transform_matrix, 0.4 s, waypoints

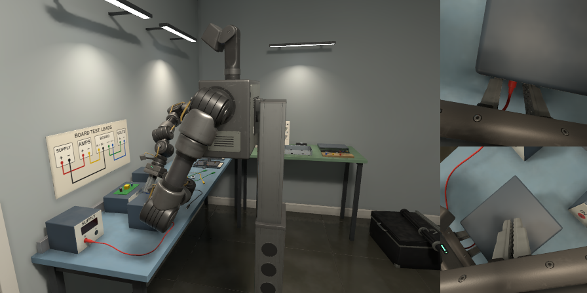R 453 8 161, 25 46 -85, 88 -48 0, 3. L 358 53 45, 29 0 -96, 0 -100 0, 30. Base. Camera -152 1040 630, 23 -95 -22, -97 -24 -1
right matrix: 0.403 0.880 0.253 0.453 0.749 -0.476 0.462 0.008 0.527 0.004 -0.850 0.161; gripper: 0.003
left matrix: 0.957 -0.001 0.291 0.358 0.000 -1.000 -0.004 0.053 0.291 0.004 -0.957 0.045; gripper: 0.030
base: 0.000 0.000 0.000

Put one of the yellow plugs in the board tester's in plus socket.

right matrix: 0.261 0.955 0.139 0.433 0.840 -0.296 0.454 -0.099 0.475 -0.002 -0.880 0.160; gripper: 0.015
left matrix: 0.909 -0.243 0.338 0.315 -0.225 -0.970 -0.091 0.079 0.350 0.007 -0.937 0.098
